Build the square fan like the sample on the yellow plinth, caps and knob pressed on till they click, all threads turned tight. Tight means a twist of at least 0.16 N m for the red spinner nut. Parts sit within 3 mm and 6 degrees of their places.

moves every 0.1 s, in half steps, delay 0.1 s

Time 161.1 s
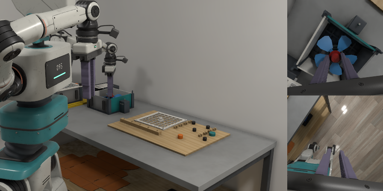C515 R458581548500600500477500403026e413529490 L457645778499600500517500401036e394562740

L500500500502390500500
L500500498500392500500e502496500
L500500500500390500500
L500500500500390500500
L500500500500392500500e500490498
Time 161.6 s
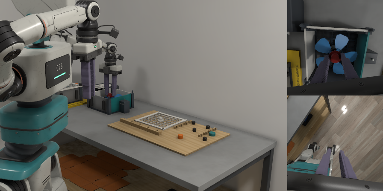C515 R458581548500600500477500403026e413529490 L457645778499600500594500465036e395560740

L500500500500392500500
L500500500500390500500e500492498
L500500500500390500500
L500500500500390500500
L500498500500398500464e500490498
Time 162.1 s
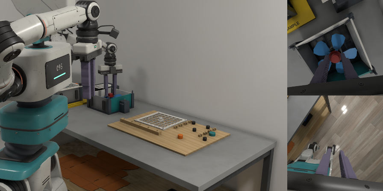C515 R458581548500600500477500403026e413529490 L457645778500600499578500563036e395557739

L500500500500438500500
L500500500500478500500
hold
hold
hold
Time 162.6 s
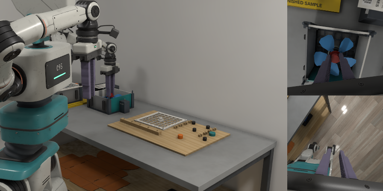C515 R458581548500600500477500403026e413529490 L457645778500600500548500588025e395556739

L500500500500508500500
L500500500500546500500
L500500500500588500500e496512501
L500500500500606500500
L500502500500608500500
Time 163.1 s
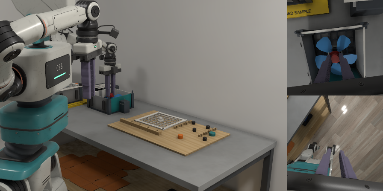C515 R458581548500600500477500403026e413529490 L457645778500600499581500558025e395558740

L500502500500608500500e496514501
L500502500500608500500
L500502500500608500500
L500502500500608500500e498512502
L500502500500608500500
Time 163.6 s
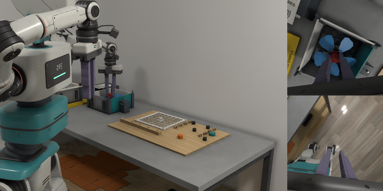C515 R458581548500600500477500403026e413529490 L457645778500600500592500461025e394561740

L500502500500608500500
L500502500500608500500e496508499
L500502500500608500500
L500504500500608500500
L500504500500608500500e494508499
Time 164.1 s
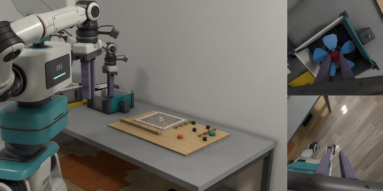C515 R458581548500600500477500403026e413529490 L457645778499600500514500401025e394562740

L500504500500608500500
L500504500500608500500
L500504502500608500500e494510499
L500504502500608500500
L500504502500608500500
